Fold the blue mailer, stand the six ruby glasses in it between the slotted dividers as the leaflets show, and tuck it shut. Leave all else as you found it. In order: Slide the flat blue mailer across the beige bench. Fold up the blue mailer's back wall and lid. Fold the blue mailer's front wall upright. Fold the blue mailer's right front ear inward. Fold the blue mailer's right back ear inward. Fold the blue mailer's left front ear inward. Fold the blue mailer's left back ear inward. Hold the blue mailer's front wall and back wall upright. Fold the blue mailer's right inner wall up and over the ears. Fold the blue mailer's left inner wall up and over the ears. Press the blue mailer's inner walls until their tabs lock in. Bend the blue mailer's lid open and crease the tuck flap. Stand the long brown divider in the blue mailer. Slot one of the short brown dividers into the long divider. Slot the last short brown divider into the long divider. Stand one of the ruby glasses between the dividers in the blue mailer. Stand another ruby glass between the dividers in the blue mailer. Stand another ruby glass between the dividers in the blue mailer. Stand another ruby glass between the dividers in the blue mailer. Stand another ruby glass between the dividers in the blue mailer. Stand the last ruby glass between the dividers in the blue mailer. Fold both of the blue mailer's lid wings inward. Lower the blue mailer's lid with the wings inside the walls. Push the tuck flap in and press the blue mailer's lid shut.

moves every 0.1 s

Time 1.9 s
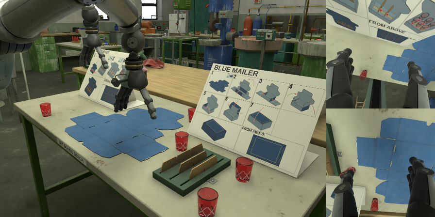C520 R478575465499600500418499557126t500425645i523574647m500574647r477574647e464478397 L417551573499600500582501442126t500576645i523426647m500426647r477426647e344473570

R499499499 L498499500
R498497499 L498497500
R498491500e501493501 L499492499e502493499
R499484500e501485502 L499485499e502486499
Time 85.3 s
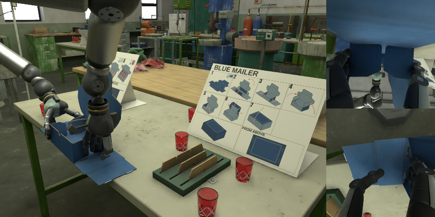C520 R454600431500600500434500575059t500499640i523574646m500576646r477575646e480487375 L411595480560547435573500568126t500583641i523428645m500424645r477421643e308509520

R489499512r500503499 Li500510503m500501501r500499500
R496499504i500503499r500504498 Lt500490505i500515504m500504502r500501501
R505499493i500503499m500499500r500505498 Lt500489505i500516504m500506502r500505502
R513498484 Li500514504
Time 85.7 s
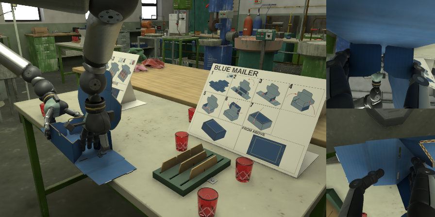C520 R452600433500600500434500575060t500499640i523577645m500577645r477578645e479487377 L411595480560547435574500568126t500582642i523428645m500424645r477421643e308509520

R518498478i500501500r500501500e506492479 Lt500489505i500512504m500504502
R522496473i500499501r500497501 Lt500490505m500502501r500500501
R527491467 Li500512503r500499500
R527491460505499503500e506487442 Li500516504r500501501
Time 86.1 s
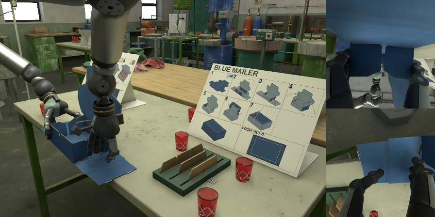C520 R462598422500600500434500575059t500499640i523578646m500576645r477577645e482484364 L411595480560547435574500568126t500583641i523428645m500424645r477421643e308509520

R522496455513497509500i500499500e500490419 Li500512503r500503501
R517501451519495513500i500499500 Li500511503m500502501r500502501
R514504450524494516500 Lt500490505
R512506451525494516500 Lr500501500
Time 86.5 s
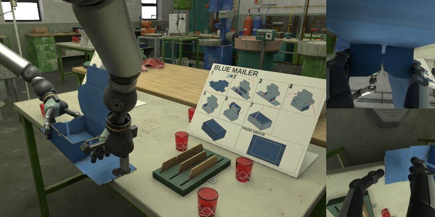C520 R469598403481595524432470567059t500499640i523576646m500576645r477576646e478482326 L411595480560547435573500568126t500583641i523428645m500424645r477421643e308509520

R511505458522495514500 Lt500490504r500501500
R508503471516497510500e484509471 Li500510503m500502501
R504502486509498505500 Li500511503
R500500496 Lt500490505i500516504m500504501r500502501
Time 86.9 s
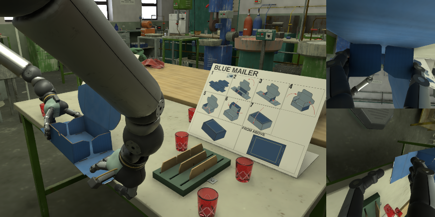C520 R473600390466582545436444553059t500499640i523576646m500576645r477576646e470485310 L411596480559547435574500568126t500582642i523427645m500424645r477421643e308509520

R499499500500500500500 Lt500489505i500518504m500507502r500505502
Lt500488505
Lt500488505i500514504m500504502
R499500500 Lt500490505i500512503m500501501r500500501
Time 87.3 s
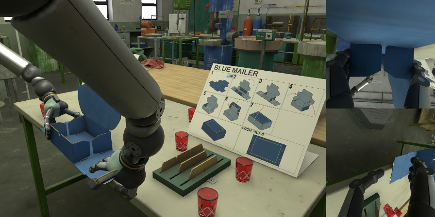C520 R473600390466582545436444553059t500499640i523576646m500576645r477576646e470485309 L411596480559547435574500568126t500582642i523428645m500425645r477423644e308509520

R499509499501500502500 Lt500491504i500510503m500499500r500498499
R500522499504500504500 Lt500492504i500509503r500497499
R501535498506499506500 Lt500491504i500510503m500501500r500501500
R501544497507499507500 Li500514503m500503501r500503501
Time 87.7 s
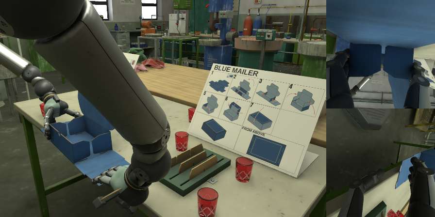C520 R473611389459576550440436548059t500499640i523576646m500576645r477576646e472490315 L411596480560547435574500568126t500582642i523427645m500424645r477420643e308509520

R499544499506500506500 Lt500490505i500516504m500505502r500505502
R497537502504500503500 Lt500489505i500518504m500506502
R491525509502500501500 L498501500i500514504r500504502
R483512518 Lt500490505i500513504m500504502r500502501
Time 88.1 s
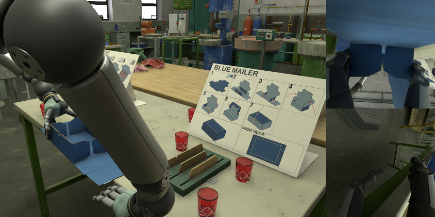C520 R470625392455571553443431545059t500499640i523576646m500576645r477576646e474503325 L411596480560547435574500568126t500582642i523428645m500426645r477422644e308509520

R481498521 Li500512504m500501501r500500501
R483486519 Lt500491504i500511503m500500501r500499500
R488477514 Lt500491504i500510503r500499500
R491470509e502480491 Lr500501501
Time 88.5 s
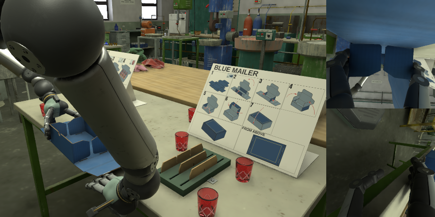C520 R464619399456572553443431545059t500499640i523576646m500576645r477576646e474501324 L411596480560547435574500568126t500582642i523427645m500423645r477420643e308509520

R492467508499500498500 Li500511503m500504501r500502501
R490467510497500497500 Lr500503501
R487469512495500496500 Lr500504501
R486470514495501495500 Lt500491504i500516504
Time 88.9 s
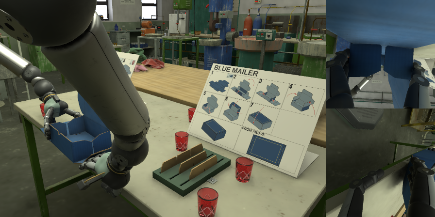C520 R460605404460577550440437549059t500499640i523576646m500576645r477575646e474492319 L411596480560547435574500568126t500582642i523427645m500424645r477421643e308509520

R485471517495501495500r500502499 Lt500490505i500513504m500504502r500504502
R484472518495500495500r500504499 Lr500502502
R485477517495500495500r500506498 Li500512503m500503501r500502501
R487483513496500496500r500507497 Lt500491505i500511503m500502501r500501501
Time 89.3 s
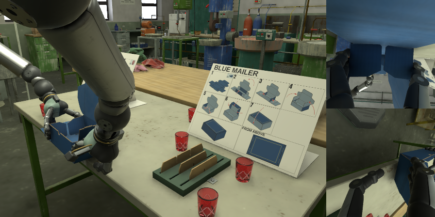C520 R454595411467583544436445554059t500499640i523576646m500576645r477577646e474488318 L411595480560547435574500568126t500582642i523428645m500425645r477421643e308509520

R496491503496500496500r500507497 Lt500491504i500510503m500501500r500501500
R508499490496501496500r500505497 Lt500492504i500509503m500499500r500499500
R518506478496501496500r500504497 Li500508502r500499499
R525510471495501495500r500504497 Li500512503
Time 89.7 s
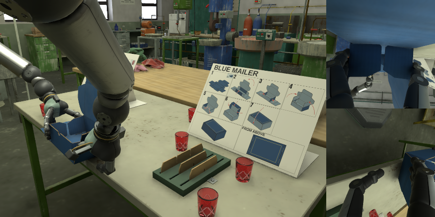C520 R459595405472588540433453558059t500499640i523576646m500576645r477580644e474486316 L411596480560547435574500568126t500582642i523427645m500423645r477419642e308509520

R524512474495500495500r500501499e498496495 Lt500491504i500514503m500503501r500503501
R520512481496500496500r500496502e500496499 Lt500490505i500515504m500505502r500504502
R512507490497500497500r500494503 Lt500489505i500515504m500506502r500503501
R504502496 Li500516504r500502501
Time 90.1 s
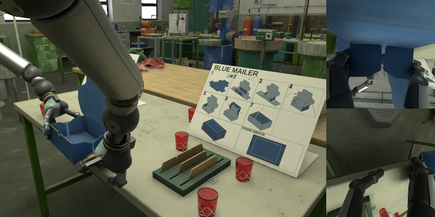C520 R467600398477591535431459560059t500499640i523576646m500576645r477578645e473485315 L411596480560547435574500568126t500582642i523428645m500425645r477421643e308509520

Li500513504m500504502
Lt500490504i500512503m500502501
R499500500 Lt500492504i500511503m500501501
R506502502500501500500 Lt500496502i500505502r500501501
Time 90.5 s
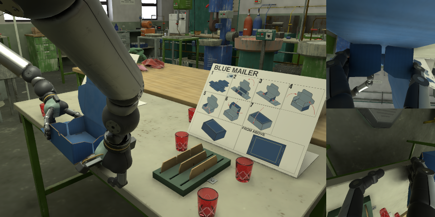C520 R467600398477591535431460560059t500499640i523576646m500576645r477576646e473485315 L411596480560547435574500568126t500582642i523427645m500424645r477421643e308509520

R516506504499503501500 Lt500501500i500500501m500501500r500501500
R522505511498505502500 Li500499500m500501500r500499499
R523502519498506503500 Lt500500499m500499500
R516499516498505502500 Lt500499500i500499500r500498499
